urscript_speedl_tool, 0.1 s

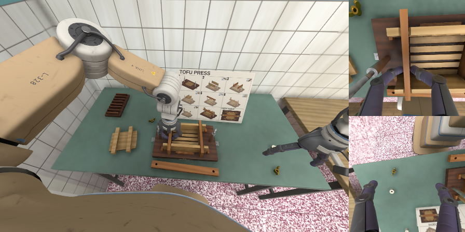R 396 417 144, 0 100 0, -97 0 25, 126, tips 0 -74 146, 0 74 147. L -22 528 284, -2 100 1, 100 2 -7, 13, tips 0 15 145, 0 -14 146. Base. Head 14 52. Camera 595, 0 79 62, 100 0 0

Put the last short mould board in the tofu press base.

speedl(in_tool([0.000, 0.000, 0.000, 0.00, 0.00, 0.00]), a=5) # right
rq_move(0) # right
set_thumb([0.000, 0.000, 0.000]) # right
set_index([0.000, 0.000, 0.000]) # right
speedl(in_tool([0.000, 0.000, 0.000, 0.00, 0.00, 0.00]), a=5) # left
rq_move(203) # left
set_thumb([0.000, 0.000, 0.000]) # left
set_index([0.000, 0.000, 0.000]) # left
set_base([0.000, 0.000, 0.00])
set_head([0.00, 0.00])
